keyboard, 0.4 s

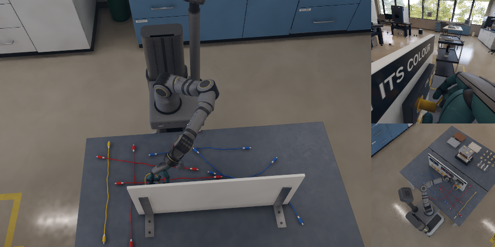R -159 1346 553, -2 78 -62, -100 1 4, 16, tips 13 20 90, 14 59 91, 5 37 60. Base. Camera 1574, -3 84 54, 100 3 0

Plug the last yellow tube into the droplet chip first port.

> a2 r34 w31 x1 middle 0 0 4
